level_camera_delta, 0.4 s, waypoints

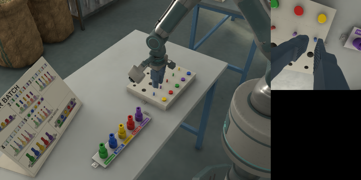R 68 820 906, -1 100 -2, -61 -2 -79, 16. Base. Camera 929, -2 68 73, 100 4 0

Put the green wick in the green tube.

R593522636502501500500 B500500500
